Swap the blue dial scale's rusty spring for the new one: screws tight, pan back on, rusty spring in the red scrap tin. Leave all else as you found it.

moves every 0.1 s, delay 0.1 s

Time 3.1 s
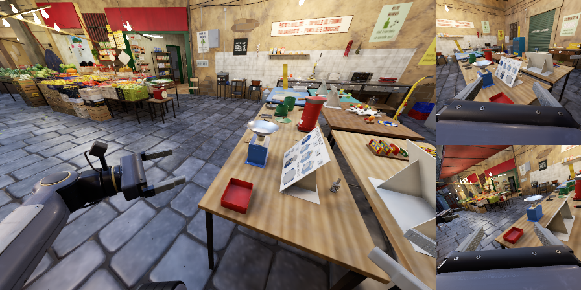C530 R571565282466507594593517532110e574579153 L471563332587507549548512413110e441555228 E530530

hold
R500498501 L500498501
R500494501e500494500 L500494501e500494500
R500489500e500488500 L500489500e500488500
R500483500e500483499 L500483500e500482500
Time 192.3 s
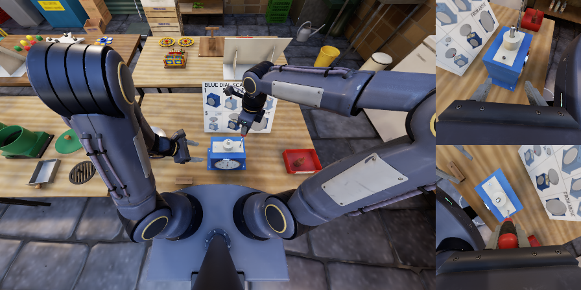C562 R526622332500600500530499595029e572533276 L478653322567572520529500404072e454536294 E500562

R500500499500442500500
R500499499500442500500
R500499499500442500500
R500499499500442500500e507503506
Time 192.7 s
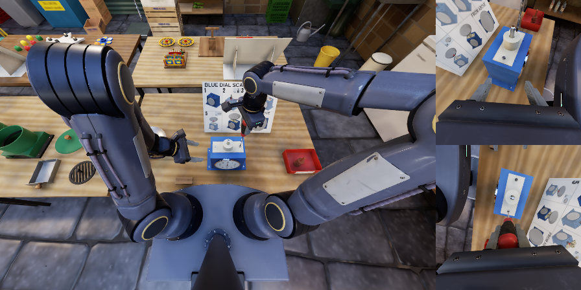C562 R527622332500600501450499586029e574533277 L478653322567572520529500404072e454536294 E500562

R500500499500442500500
R500500499499442500500
R500500499500441500500
R500499499500441500500
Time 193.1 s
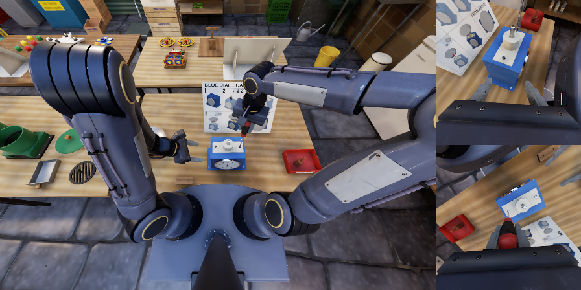C562 R526622332500600500405500531029e576535279 L478654322567572520529500404072e454536295 E500562

R500499498500441500500
R500499499500441500500
R500500499500441500500
R500500499500441500500
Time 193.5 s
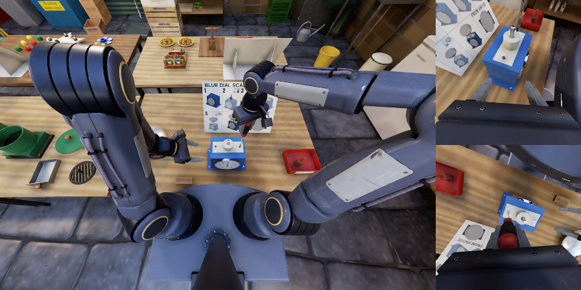C562 R527622332500600499419499442029e578536281 L478654322567572520529500404072e454536295 E500562

R500499499500440500500
R499499499500440500500e509506507
R500499499501442500500
R500500499500441500500
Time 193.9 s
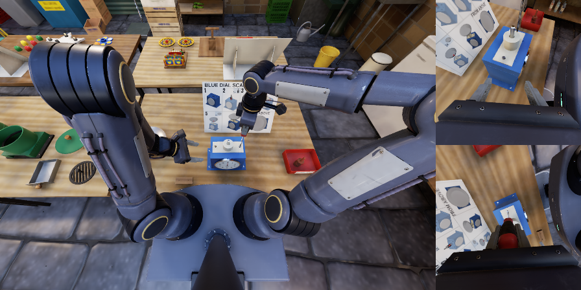C562 R527622332500600500490500401029e581538283 L478653322567572520529500404072e454536294 E500562

R500500499500442500500
R499500499500441500500
R500499499500441500500e510509508
R500499498500442500500
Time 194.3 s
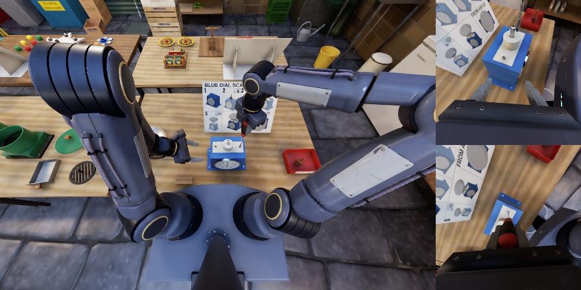C562 R526622332501600499567499426029e584541286 L478653322567572520529500404072e454536294 E500562

R500499499500442500500
R499500499500442500500
R500500499500441500500e513513512
R500500499500440501500
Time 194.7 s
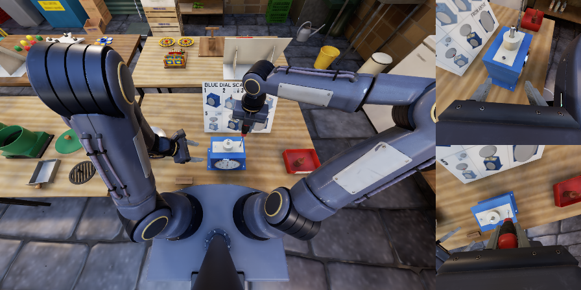C562 R527622332501600500600499501029e589545290 L478653322567572520529500404072e454536294 E500562

R500499499500442501500
R500499499500442500500
R500500499500445500500e515524520
R499501499500465500500e513523519
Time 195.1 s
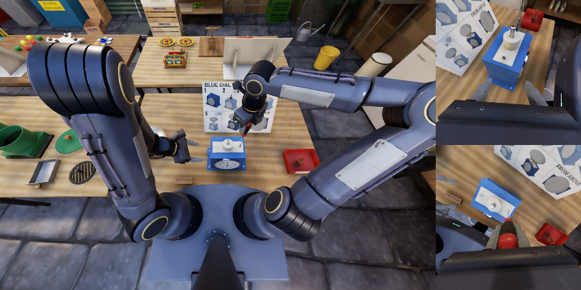C562 R527622332500600500568500573029e595553296 L478653322567572520529500404072e454536294 E500562

R500503499500486500500e508516514
R500504499
R499505498500504500500
R499503498500522500500
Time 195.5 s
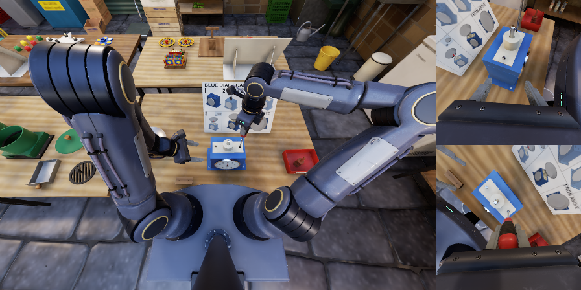C562 R527624333500600500560500580029e597557299 L478654322567572520529500404072e454536295 E500562

R500503499500542500500
R500503499500554500500
R500503499500557500500
R500503499500557500500
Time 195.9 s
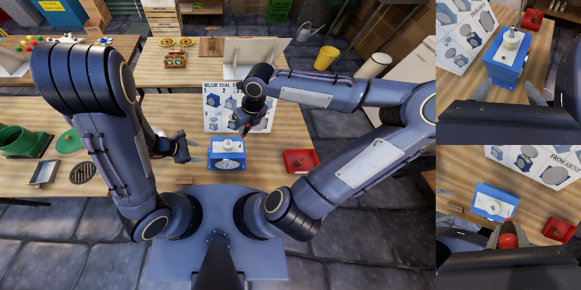C562 R526624333500600500597500525029e592549294 L478654323567572520529500404072e454536295 E500562

R500503499500556500500
R500503499500556500500
R500503498500557500500
R500503498500557500500
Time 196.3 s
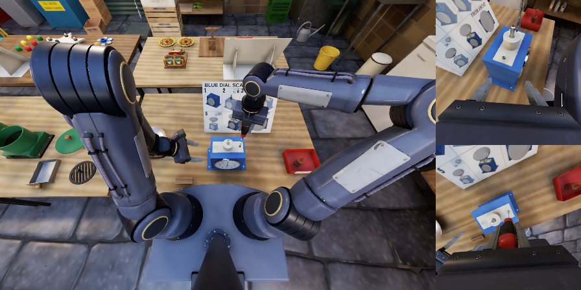C562 R526624333500600500586500450029e587543289 L478654323567572520529500404072e454536295 E500562

R500503498500557500500
R500503499500558500500
R500503499499557500500
R501503499499557500500
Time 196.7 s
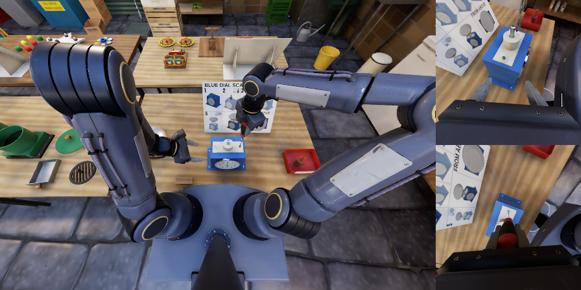C562 R526624333500600500524500403029e583540285 L478654323567572520529500404072e454536295 E500562

R500503498500556500500
R500503498500557500500
R500503498500556500500e495497498
R500503498499557500500
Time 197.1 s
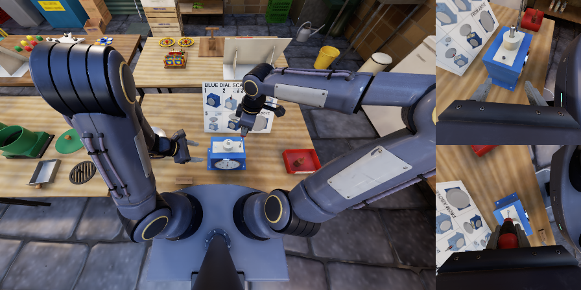C562 R526624333500600500448500415029e580537283 L478654323567572520529500404072e454536295 E500562

R500503498499557500500
R500503498499558500500
R500503498500557500500
R501503498500556501500
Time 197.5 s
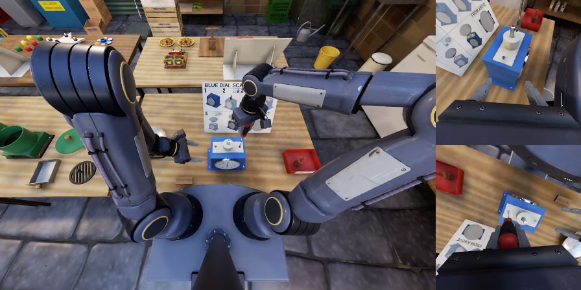C562 R526624333500600500406500467029e578536282 L478654323567572520529500404072e454536295 E500562

R501503498500558501500
R500503499499558501500
R500503499499555500500
R500503499500537500500
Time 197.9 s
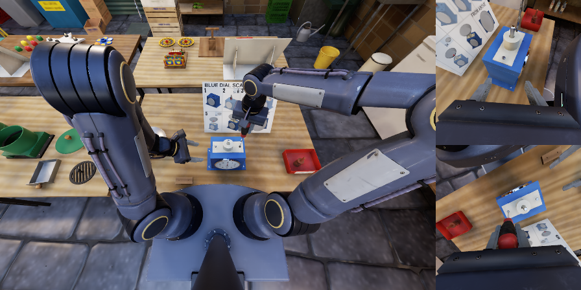C562 R526624333500600500410500543028e575535280 L478654323567572520529500404072e454536295 E500562

R500503498500517500500
hold
hold
R501502498500499501500
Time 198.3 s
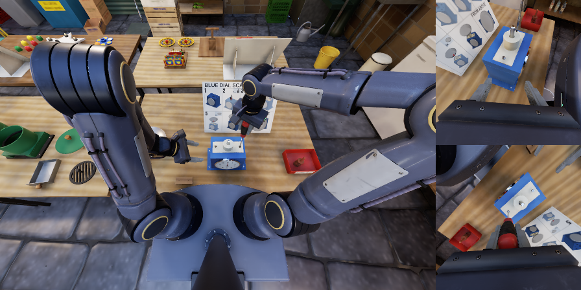C562 R526624333500600500420500560029e574534279 L478654323567572520529500404072e454536295 E500562

R501500498500494501500
R500497499
R500492499500496500500
R499490499500487500500
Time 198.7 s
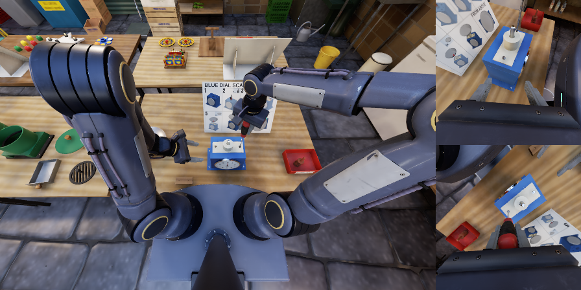C562 R527623332500600500417500555029e575534278 L478654322567572520529500404072e454536295 E500562

R499491499500474500500
R500491499500460500500e506503501
R500489499500451500500
R500486499500447500500
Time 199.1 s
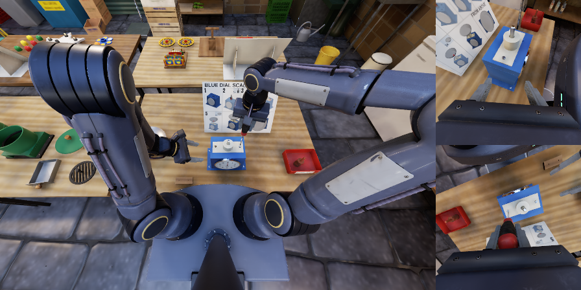C562 R526619332499600500401499515029e576534278 L478653322567572520529500404072e454536295 E500562

R499483499500447500500
R497481499500446500500
R494479499501445500500
R489480499501445500500
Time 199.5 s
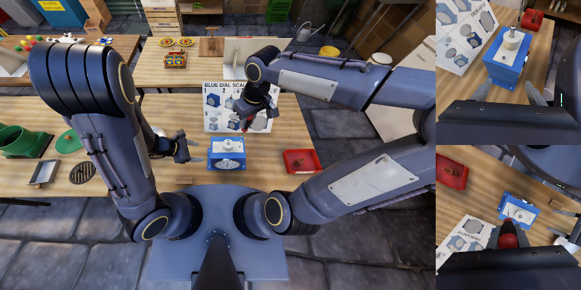C562 R525611333499600500424499435029e578535277 L478653322567572520529500404072e454536294 E500562

R485481499500446499500
R481485499500446499500
R478490499500446500500e500507521
R476494498500446500500e499509524
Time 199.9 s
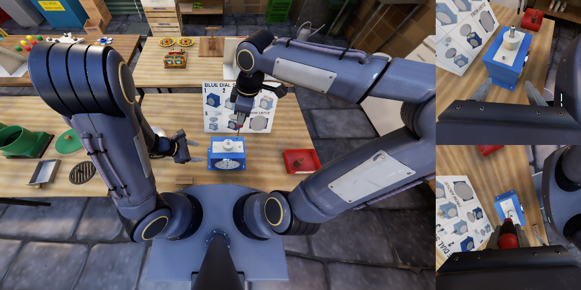C562 R519606333500600500481500402029e578536281 L478653322567572520529500404072e454536294 E500562

R476496499500446500500e497510526
R476499498500446500500e496510526
R475501498500446501500e495512528
R476502499501446500500e493514529
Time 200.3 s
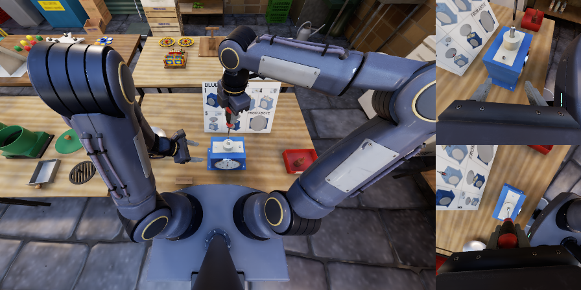C562 R509605332501600500556499417029e576540291 L478653322567572520529500404072e454536294 E500562

R477504499501447500500
R479508499500447500500
R481512499500446500500
R486515499500447500500
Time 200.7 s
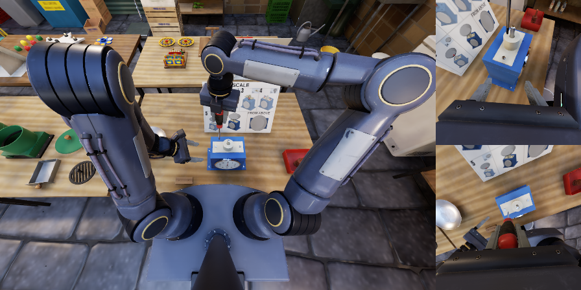C562 R499608333501600500599499488029e572548306 L478653322567572520529500404072e454536294 E500562

R491517498500445500500
R496517499500446501500e503523523
R499515499500447501500e505524522
R500513499500446500500
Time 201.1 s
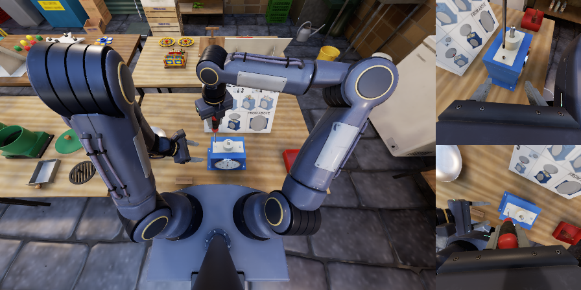C562 R497615333500600500579500561029e573556315 L478653322567572520529500404072e454536294 E500562

R500510498500448500500
R500507498500462500500
R500505499500477500500
R500502499500489500500
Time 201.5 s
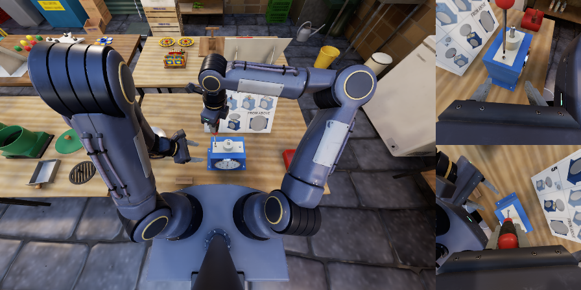C562 R497618332500600500537500593029e574562320 L478653322567572520529500404072e454536294 E500562

R500500499500495500500
hold
hold
hold
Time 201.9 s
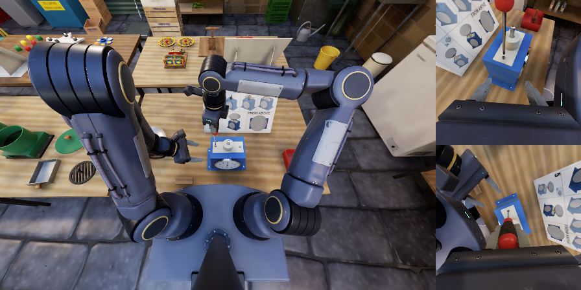C562 R497619333500600500530500595029e574563321 L478653322567572520529500404072e454536294 E500562

R500502498
R500505498
R501506499
R501506499
R500505499
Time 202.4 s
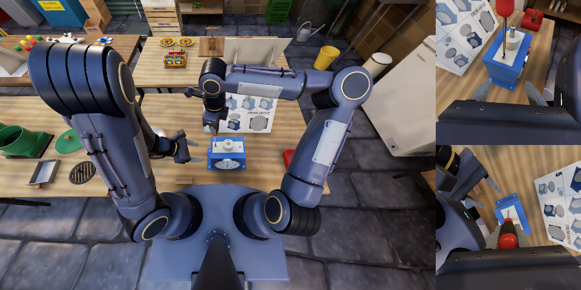C562 R497621332500600500530500595029e574564321 L478653322567572520529500404072e454536294 E500562

R500504499
R500503499
R500504499500504500500
R500503499500522500500e499497498
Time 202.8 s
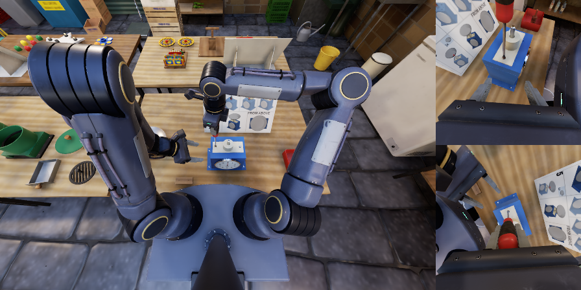C562 R497623332500600500531500595029e574564321 L478653322567572520529500404072e454536294 E500562

R500504499500541500500
R500504499500553500500
R500503498500555500500
R500503499500555500500
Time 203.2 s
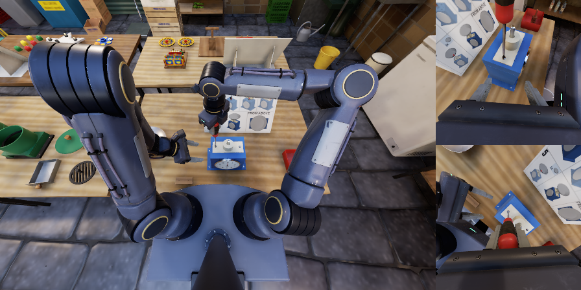C562 R497623333500600500578500563029e573558317 L478653322567572520529500404072e454536295 E500562

R500503499500555500500e495486489
R500503499500555500500
R501503498500556500500
R501503498500556500500
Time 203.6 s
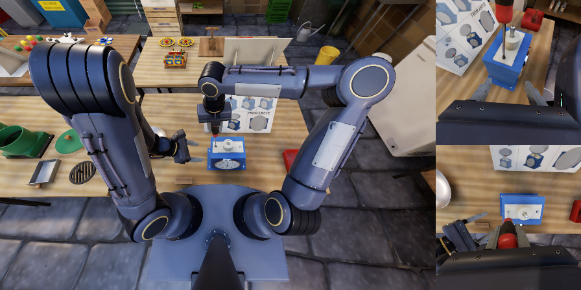C562 R496623333500600500600500500029e571553313 L478653322567572520529500404072e454536295 E500562

R500503498500556500500
R500503499499556500500
R500503499499555500500e493491491
R500503498499555500500
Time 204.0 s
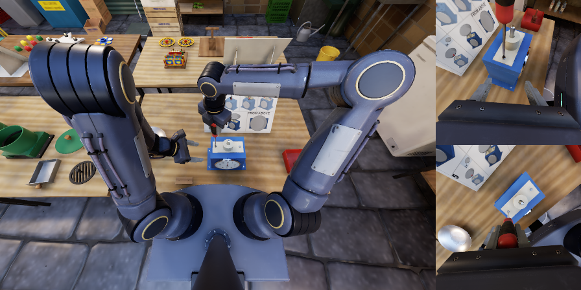C562 R497623333500600500563500422029e568546306 L478653323567572520529500404072e454536295 E500562

R500503498500556500500
R500503498500556500500
R500503498499551500500
R501503499499535500500
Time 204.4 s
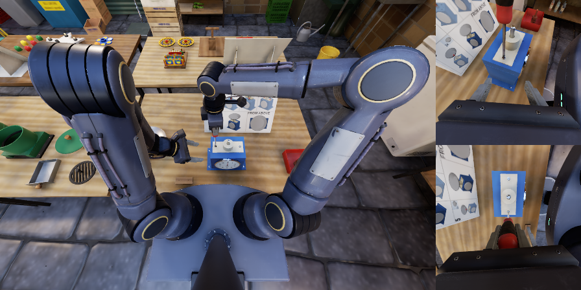C562 R496623333500600500500500400029e565543302 L478653323567572520529500404072e454536295 E500562

hold
hold
hold
R500498498
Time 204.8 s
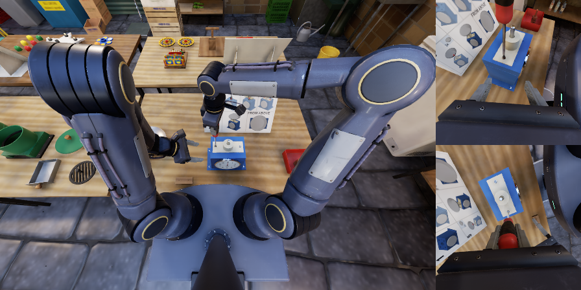C562 R497623333500600500470500405029e564541300 L478653323567572520529500404072e454536294 E500562

R500494498500497500500
R500494498500478500500
R501496499500458500500e508508511
R501499499500447500500
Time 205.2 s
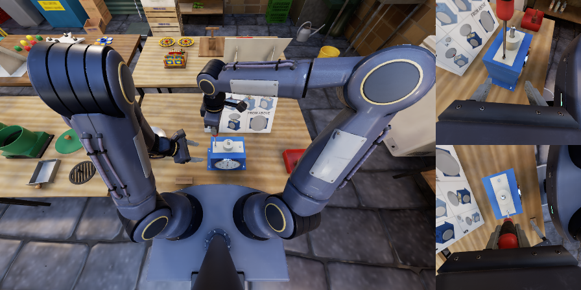C562 R497621332500600500499500400029e565542302 L478653322567572520529500404072e454536294 E500562

R500500500500446500500
R500500499500445500500
R500499499500446500500
R500499498500446500500e508514514
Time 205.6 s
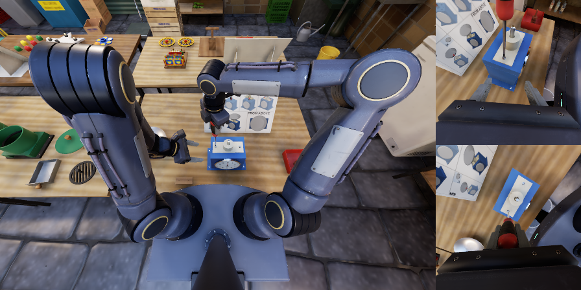C562 R497622332501600500570499428029e568547307 L478654322567572520529500404072e454536294 E500562

R500500499500445500500
R500500499500445500500
R500499499500445500500
R500499499500444501500
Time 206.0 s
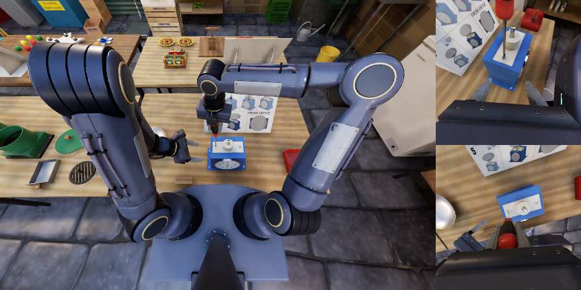C562 R496622332501600500600499497029e571553312 L478653322567572520529500404072e454536294 E500562

R501500499500444501500e507519516
R500500499500444500500
R500500499501445500500
R500500499500445500500
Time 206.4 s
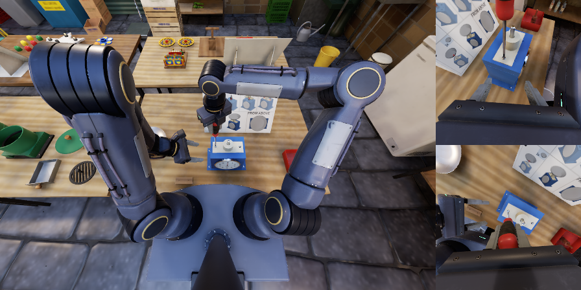C562 R497622332500600500579500562029e573558317 L478654322567572520529500404072e454536294 E500562

R500500498500448500500e503520514
R500501499500467500500
R500503499500487500500
R500504498
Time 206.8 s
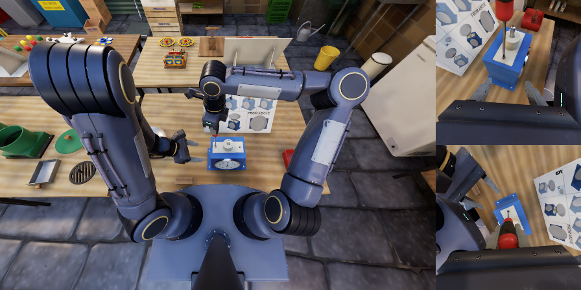C562 R497622332500600500531500595029e574565322 L478654322567572520529500404072e454536294 E500562

R500504499500504500500
R500503499500523500500
R500503499500545500500
R500503499500557500500
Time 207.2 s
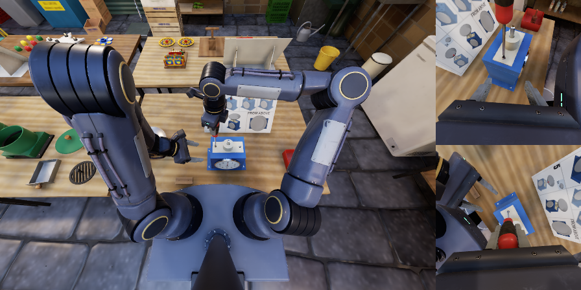C562 R497623333500600500550500587029e574564322 L478654322567572520529500404072e454536295 E500562

R500503499500558500500e496484487
R500503499500559500500
R500503498500559500500
R500503498500561500500
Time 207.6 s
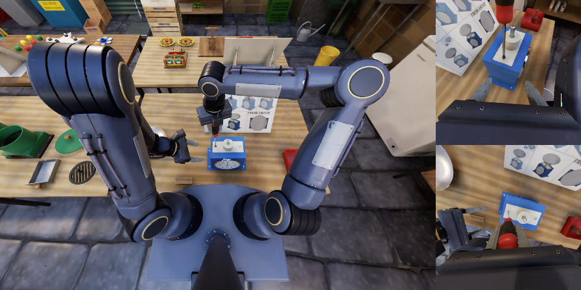C562 R496623333500600500599500513029e572554314 L478653323567572520529500404072e454536294 E500562

R500503498500561500500e494485488
R500503499500559500500
R501503499499559500500
R501503499499560500500
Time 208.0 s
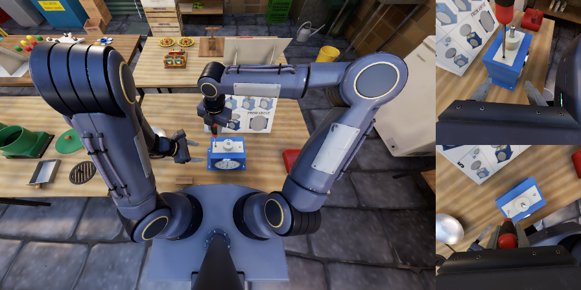C562 R496623333500600500576500434029e569548308 L478654322567572520529500404072e454536295 E500562

R500503498500560500500
R500503498500560499500
R500503498499561500500
R501503499499560500500e493493491
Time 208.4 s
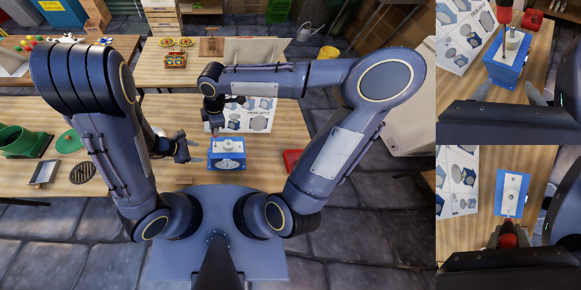C562 R497623333500600500501500400029e565543302 L478654322567572520529500404072e454536295 E500562

R500503498499559500500
R500503498499560500500
R500503498500559500500
R500503498500560500500
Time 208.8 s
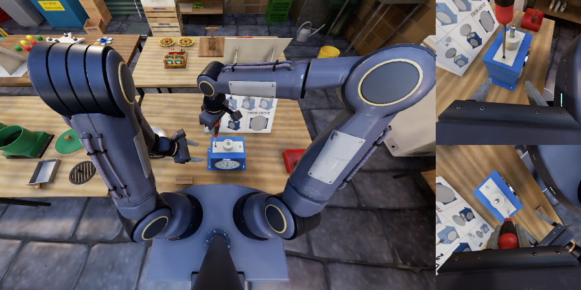C562 R496623333500600500427500432029e562539298 L478653323567572520529500404072e454536294 E500562

R500503498499560500500
R500503499499559501500
R501503498500560501500e494495493
R500503498500560500500
